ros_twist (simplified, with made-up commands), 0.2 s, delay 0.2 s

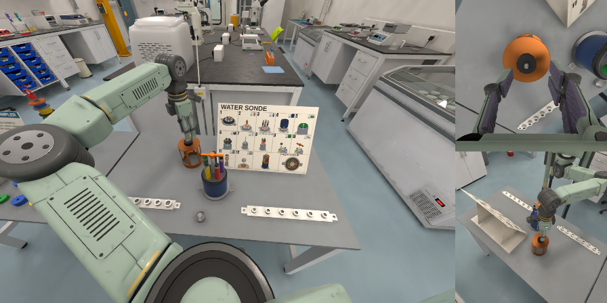R 765 25 190, -1 0 -100, -91 -42 1, 56. Base. Camera 235 -20 580, 68 -17 -71, -24 -97 0

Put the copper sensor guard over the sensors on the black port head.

twist: {linear: {x: 0.003, y: 0.000, z: -0.005}, angular: {x: 0.00, y: 0.00, z: 0.00}}
gripper: {position: 0.056}
cmd_vel: {linear: {x: 0.000, y: 0.000}, angular: {z: 0.00}}
